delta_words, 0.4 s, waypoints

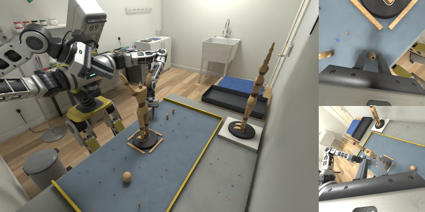R -180 199 519, 69 61 38, 21 34 -92, 25. L -73 611 791, -3 94 -34, -100 0 10, 33. Base. Camera 643, -1 55 83, 100 2 0

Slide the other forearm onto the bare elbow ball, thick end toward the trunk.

R away 1 tipaway 0 L left 1 down 5 near 1 tipaway 0 close 33 B500500500
